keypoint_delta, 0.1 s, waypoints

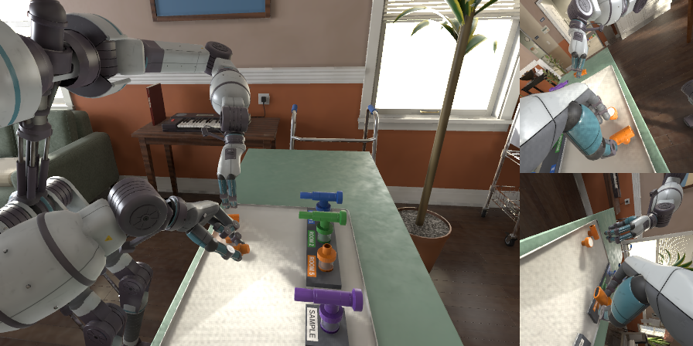R -65 445 549, 69 71 -10, 14 -1 99, 9, tips 21 37 153, 23 79 155, 9 55 79. L -108 480 835, 1 100 0, -1 0 100, 46, tips 22 -22 153, 29 -88 155, 6 -89 154. Base. Camera 592, -1 43 90, 100 3 0

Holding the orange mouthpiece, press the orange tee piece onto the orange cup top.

R499500500502500509500500491t502516495i503483495m500500500 L500507500498500495498500504t500495499i501503499m500501500 B500500500
